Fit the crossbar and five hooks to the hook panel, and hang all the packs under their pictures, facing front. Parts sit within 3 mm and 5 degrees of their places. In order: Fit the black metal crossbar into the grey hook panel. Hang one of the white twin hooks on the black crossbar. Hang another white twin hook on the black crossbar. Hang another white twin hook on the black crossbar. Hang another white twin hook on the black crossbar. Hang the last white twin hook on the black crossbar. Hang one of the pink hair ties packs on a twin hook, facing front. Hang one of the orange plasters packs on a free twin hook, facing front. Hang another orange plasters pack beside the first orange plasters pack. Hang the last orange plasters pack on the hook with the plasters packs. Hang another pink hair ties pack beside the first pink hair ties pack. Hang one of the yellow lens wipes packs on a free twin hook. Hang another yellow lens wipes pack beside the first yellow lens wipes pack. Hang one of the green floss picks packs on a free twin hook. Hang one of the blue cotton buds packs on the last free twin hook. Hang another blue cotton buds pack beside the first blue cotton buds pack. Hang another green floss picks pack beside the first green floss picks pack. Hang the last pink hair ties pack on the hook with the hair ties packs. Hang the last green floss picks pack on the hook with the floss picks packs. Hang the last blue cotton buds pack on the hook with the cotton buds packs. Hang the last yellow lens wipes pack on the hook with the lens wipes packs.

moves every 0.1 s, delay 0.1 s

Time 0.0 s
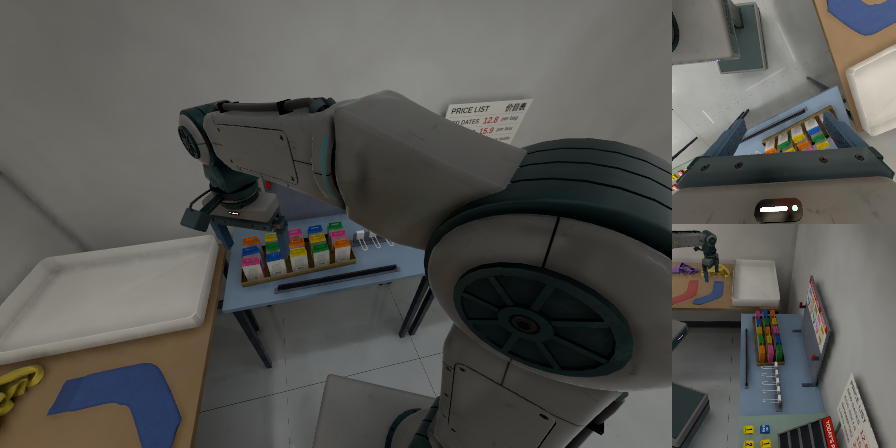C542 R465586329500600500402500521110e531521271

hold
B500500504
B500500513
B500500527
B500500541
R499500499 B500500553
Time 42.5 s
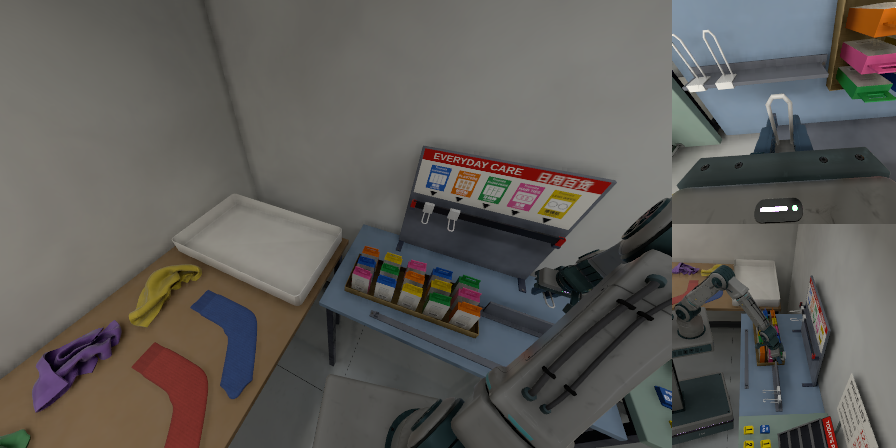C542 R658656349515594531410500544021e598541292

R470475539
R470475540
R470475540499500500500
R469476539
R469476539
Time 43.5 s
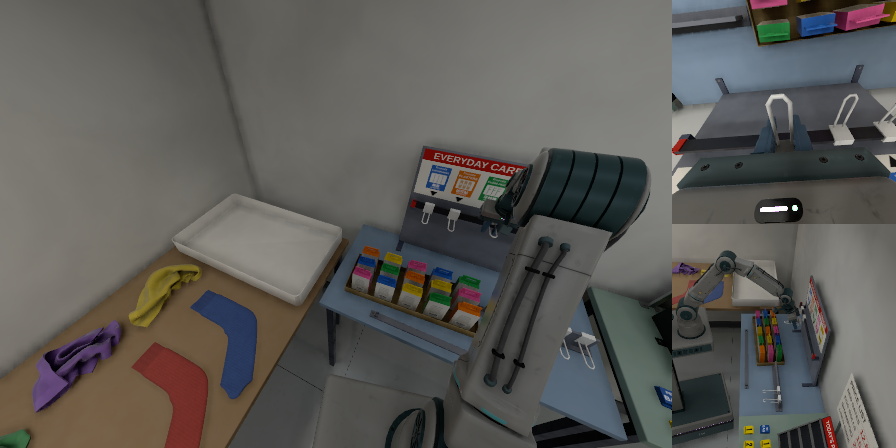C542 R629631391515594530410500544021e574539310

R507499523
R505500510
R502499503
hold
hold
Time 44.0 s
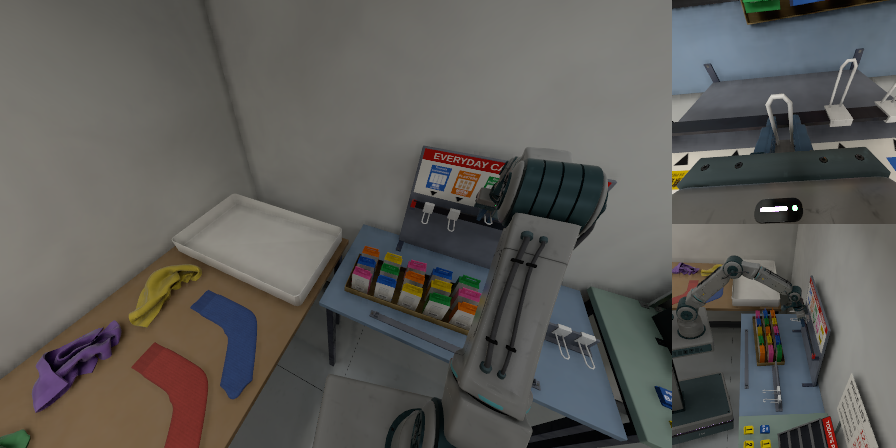C542 R631630402515594530410500544021e576545316

R500507501
R501514502
R501519502
R501518502
R501516502
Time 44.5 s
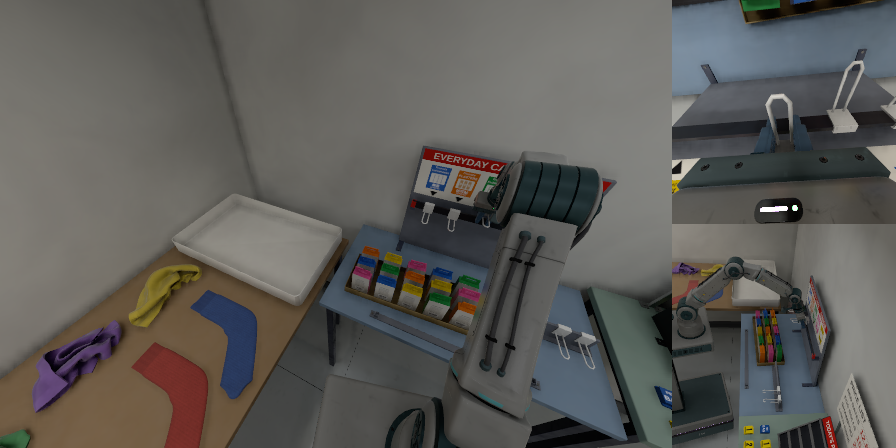C542 R631636402514594530410500544021e577548318

R501514502
R501513502
R501512501
R500512500
R500512499
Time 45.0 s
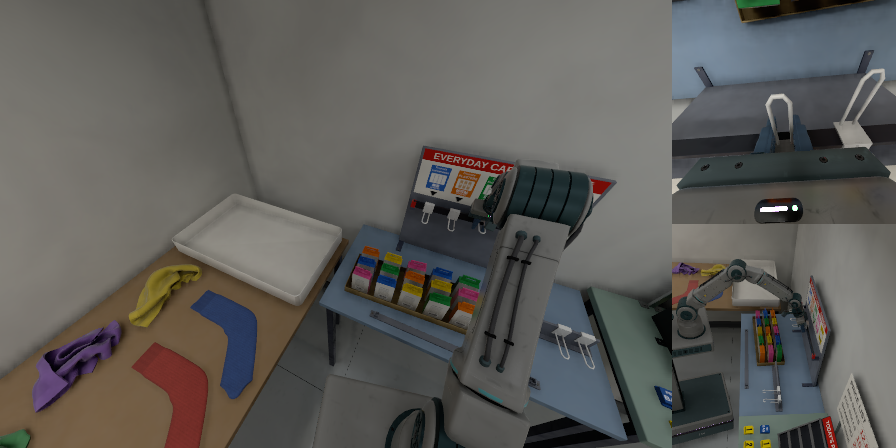C542 R632642403515594530410500544021e578550321

R499511499
R500510499
hold
R500503499
hold
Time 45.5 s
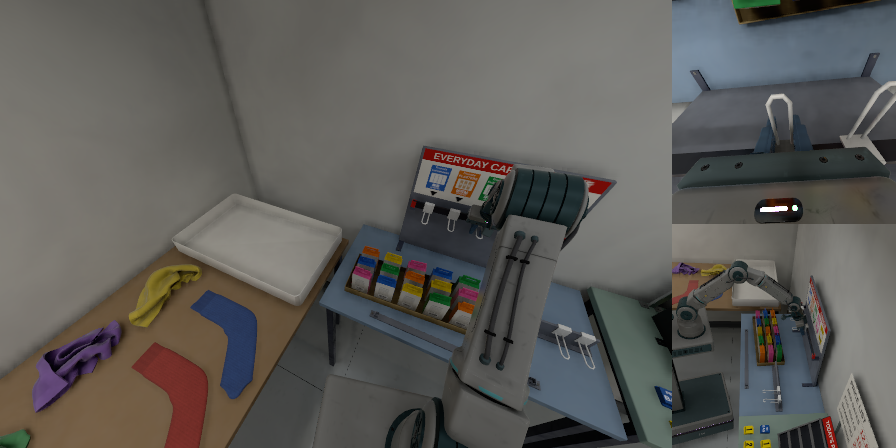C542 R632648403515594530410500544021e579552322

R499500500
R499500500500500500521
hold
hold
hold
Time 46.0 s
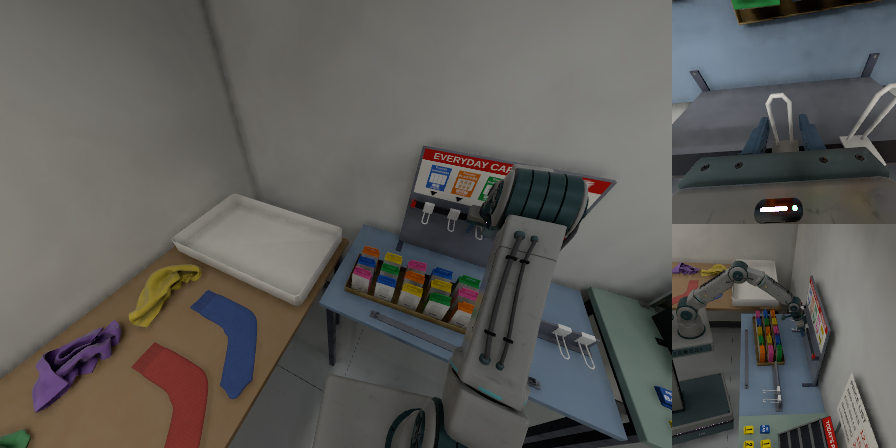C542 R632648403515594530410500544042e579552322

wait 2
R498491495
R495482489
R491472481
R488468475
R484472466
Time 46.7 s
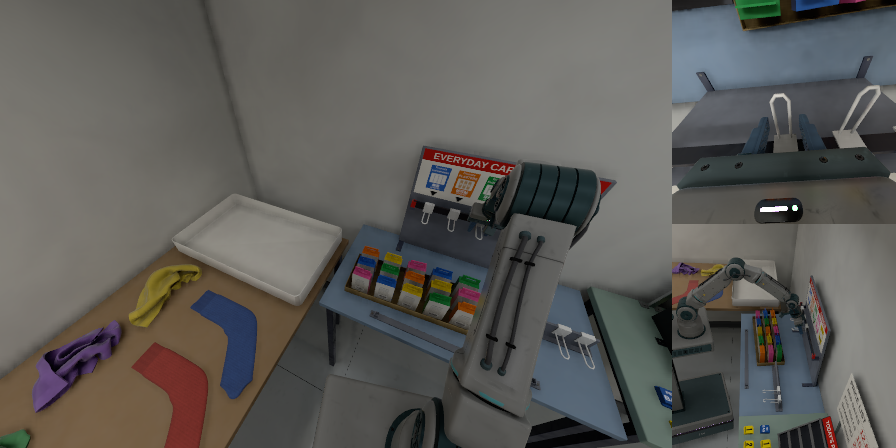C542 R630641399515594530410500544042e577546317

R482482458
R488495451
R499505449
R516514454
R530518460
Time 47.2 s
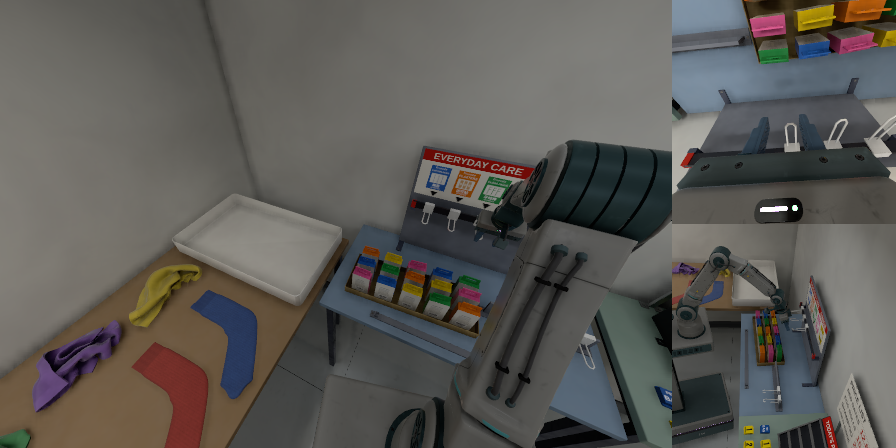C542 R624635374515594530410500544042e572531298

R538521464
R541521465
R540521465
R540521465
R540521465
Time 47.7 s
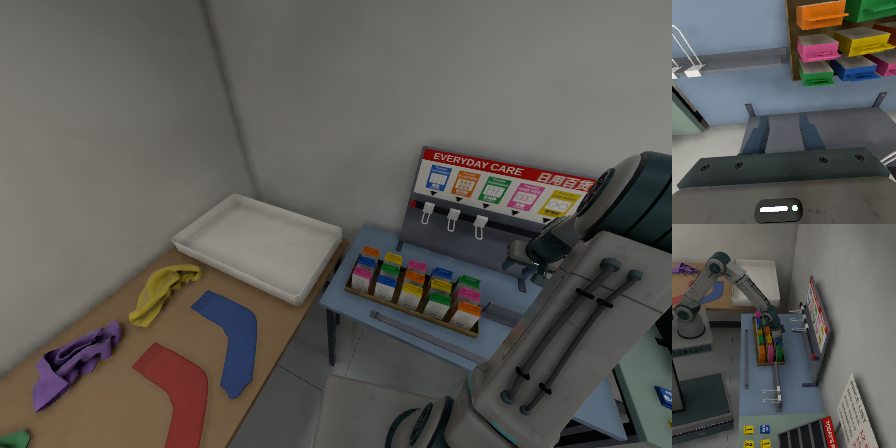C542 R644646355515594530410500544042e587535293

R540520465
R539520466501501500500e530513488
R540520466
R540521466
R539523466
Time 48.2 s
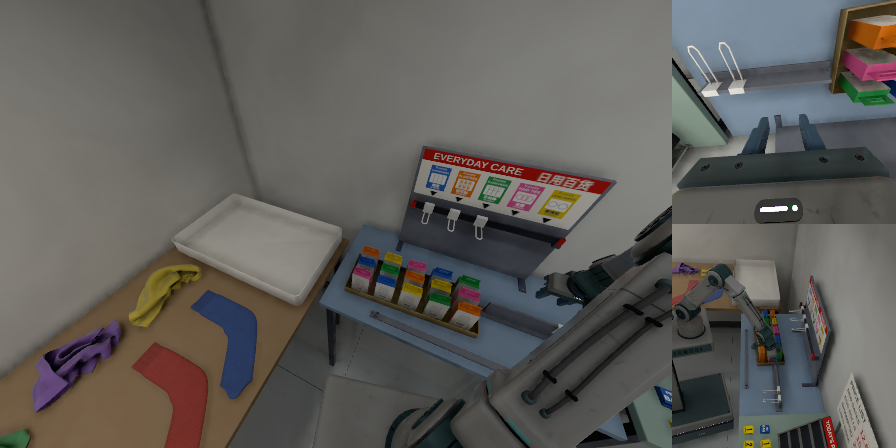C542 R665657337515594531410499544042e603542286

R534528469
R529534474
R521539482500500499500
R512541489
R505534495
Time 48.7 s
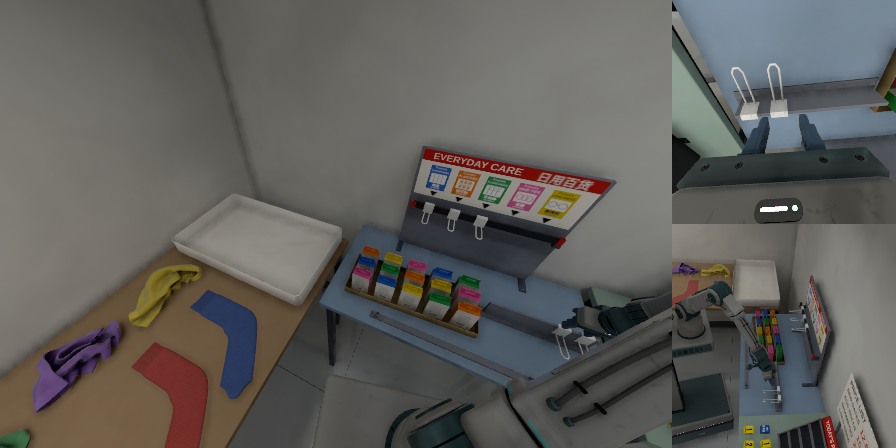C542 R679672325515594531410500544042e616552280

R502524499
R500512500
R499504500
hold
hold
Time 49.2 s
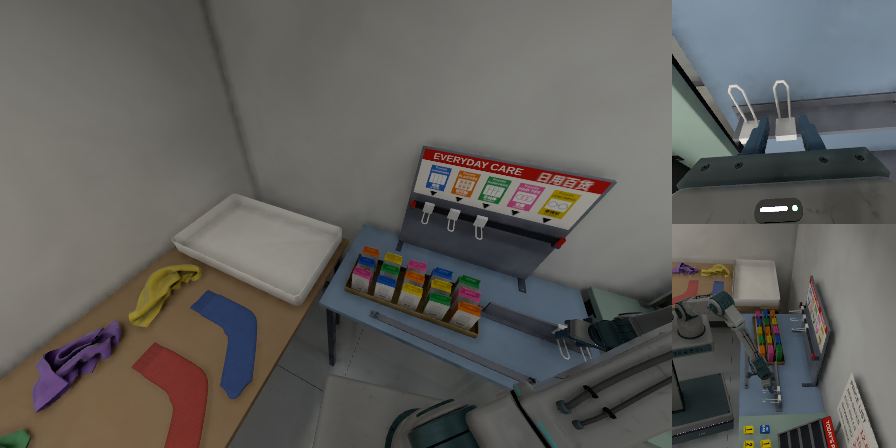C542 R680683323515594531410500544042e622560280

R501507503
R502514505
R503519506
R503520506
R503520506
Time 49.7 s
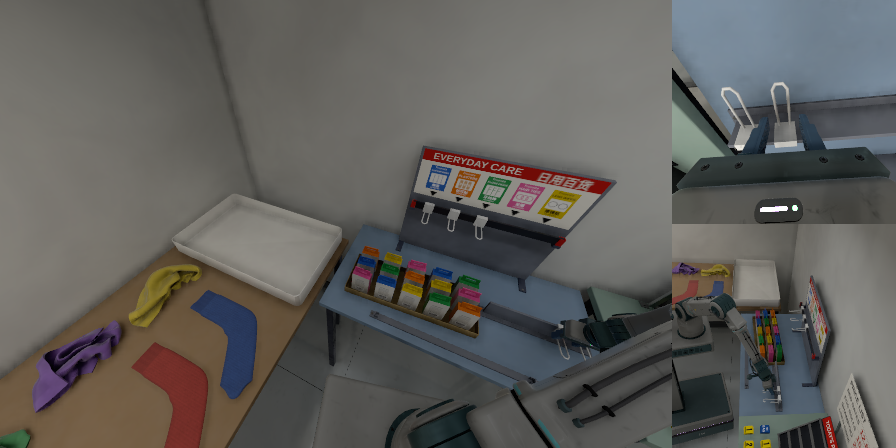C542 R681688325515594531410500544042e626565281

R502519506
R502517505
R501513504
R501508502
hold
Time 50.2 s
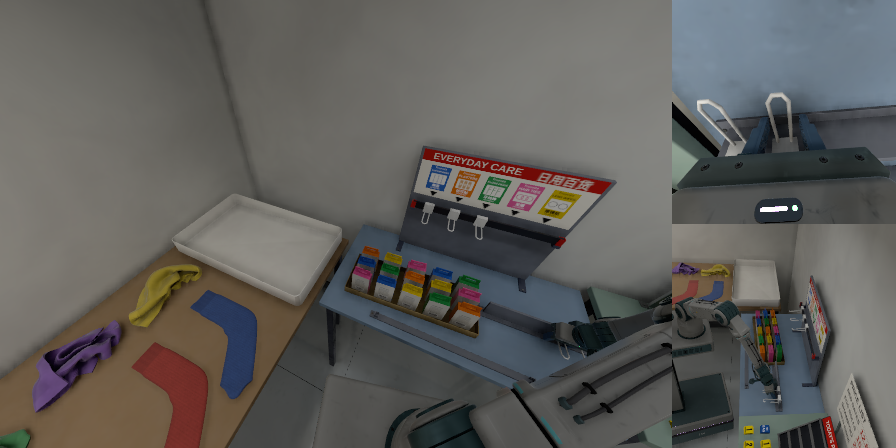C542 R682697328515594531410500544042e629572283

hold
R500499500500500500460
R500500500500500500460
R500500500500500500469
hold
